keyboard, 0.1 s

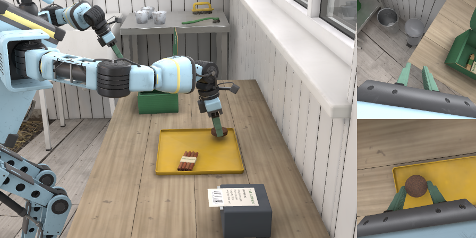R 116 630 1369, 22 98 1, 8 0 -100, 54. L -284 525 1968, 43 89 16, 33 1 -94, 30. Base. Camera 669, -1 40 92, 100 3 0

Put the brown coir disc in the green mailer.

R> a5 r26 w2 x2
